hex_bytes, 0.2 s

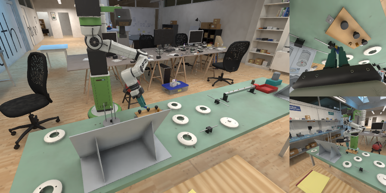R -11 508 875, 42 90 -14, 27 2 96, 13. Base. Camera 616, 0 45 89, 100 0 0

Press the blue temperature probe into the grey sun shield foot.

80A7597728089CF7B0FFF800800800
